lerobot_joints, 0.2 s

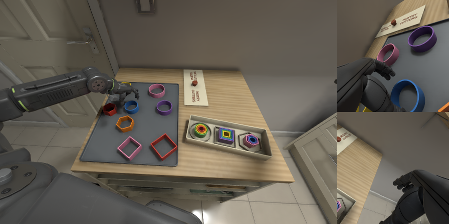R joints -6 124 23 118 -78 57 -136, 466 -293 321, 0 0 -100, 100 0 0, 81, tips 13 -10 103, 18 89 104, 3 90 105, -11 90 102, -24 88 86. L joints 55 80 -66 111 75 -45 10, 492 337 63, 0 0 -100, -92 40 0, 67, tips 12 1 104, 20 -79 105, 6 -79 105, -8 -34 55, -18 -33 50. Torso joints 704. Base. Head 18 51. Camera 125 24 529, 60 20 -77, 32 -95 0
{"right_j1.pos": -6.3, "right_j2.pos": 124.3, "right_j3.pos": 22.8, "right_j4.pos": 118.0, "right_j5.pos": -77.9, "right_j6.pos": 57.0, "right_j7.pos": -136.2, "right_grip.pos": 100, "right_thumb_x.pos": 12.5, "right_thumb_y.pos": -10.3, "right_thumb_z.pos": 103.3, "right_index_x.pos": 17.8, "right_index_y.pos": 89.0, "right_index_z.pos": 104.3, "right_middle_x.pos": 3.3, "right_middle_y.pos": 89.6, "right_middle_z.pos": 105.3, "right_ring_x.pos": -10.5, "right_ring_y.pos": 89.9, "right_ring_z.pos": 102.2, "right_little_x.pos": -23.7, "right_little_y.pos": 87.8, "right_little_z.pos": 85.8, "left_j1.pos": 54.9, "left_j2.pos": 79.8, "left_j3.pos": -66.5, "left_j4.pos": 110.6, "left_j5.pos": 74.6, "left_j6.pos": -44.7, "left_j7.pos": 9.5, "left_grip.pos": 84, "left_thumb_x.pos": 12.3, "left_thumb_y.pos": 0.8, "left_thumb_z.pos": 104.3, "left_index_x.pos": 19.9, "left_index_y.pos": -78.9, "left_index_z.pos": 105.5, "left_middle_x.pos": 5.6, "left_middle_y.pos": -79.4, "left_middle_z.pos": 105.2, "left_ring_x.pos": -7.9, "left_ring_y.pos": -33.9, "left_ring_z.pos": 55.1, "left_little_x.pos": -18.1, "left_little_y.pos": -33.0, "left_little_z.pos": 49.8, "t1.pos": 703.9, "forward.pos": 0.0, "left.pos": 0.0, "turn_left.pos": 0.0, "pan.pos": 18.4, "tilt.pos": 50.6}

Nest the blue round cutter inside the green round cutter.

{"right_j1.pos": -6.3, "right_j2.pos": 124.3, "right_j3.pos": 22.8, "right_j4.pos": 118.0, "right_j5.pos": -77.9, "right_j6.pos": 57.0, "right_j7.pos": -136.2, "right_grip.pos": 100, "right_thumb_x.pos": 12.5, "right_thumb_y.pos": -10.3, "right_thumb_z.pos": 103.3, "right_index_x.pos": 17.8, "right_index_y.pos": 89.0, "right_index_z.pos": 104.3, "right_middle_x.pos": 3.3, "right_middle_y.pos": 89.6, "right_middle_z.pos": 105.3, "right_ring_x.pos": -10.6, "right_ring_y.pos": 89.9, "right_ring_z.pos": 102.2, "right_little_x.pos": -23.7, "right_little_y.pos": 87.8, "right_little_z.pos": 85.8, "left_j1.pos": 53.8, "left_j2.pos": 79.4, "left_j3.pos": -67.0, "left_j4.pos": 109.7, "left_j5.pos": 74.1, "left_j6.pos": -43.2, "left_j7.pos": 9.1, "left_grip.pos": 99, "left_thumb_x.pos": 12.4, "left_thumb_y.pos": 7.3, "left_thumb_z.pos": 104.4, "left_index_x.pos": 19.9, "left_index_y.pos": -84.9, "left_index_z.pos": 105.5, "left_middle_x.pos": 5.6, "left_middle_y.pos": -85.7, "left_middle_z.pos": 105.1, "left_ring_x.pos": -7.9, "left_ring_y.pos": -33.9, "left_ring_z.pos": 55.2, "left_little_x.pos": -18.0, "left_little_y.pos": -33.0, "left_little_z.pos": 49.9, "t1.pos": 703.9, "forward.pos": -0.1, "left.pos": -0.1, "turn_left.pos": 0.0, "pan.pos": 18.4, "tilt.pos": 50.6}
